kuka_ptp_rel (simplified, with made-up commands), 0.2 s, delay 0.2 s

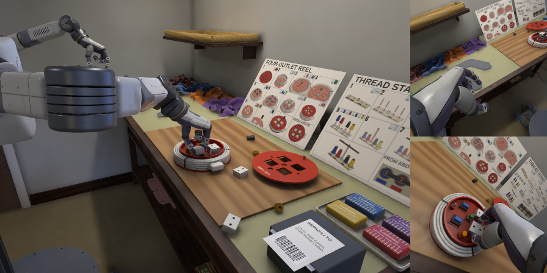R joints 104 67 -113 118 51 -61 70, 548 -308 861, 5 -4 -100, 99 -11 5, 12, tips 17 28 124, 16 67 125, 7 45 62, -10 43 56, -22 42 51. L joints 69 96 -49 116 114 -68 16, 422 360 1030, -10 -36 -93, -97 23 2, 27, tips 15 -14 124, 21 -77 125, 6 -34 76, -9 -32 67, -20 -34 61. Torso joints 589. Base. Camera 162 -966 1225, 49 78 -39, 85 -53 0

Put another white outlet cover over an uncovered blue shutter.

R: GRIP(0.0)
L: GRIP(26.9)
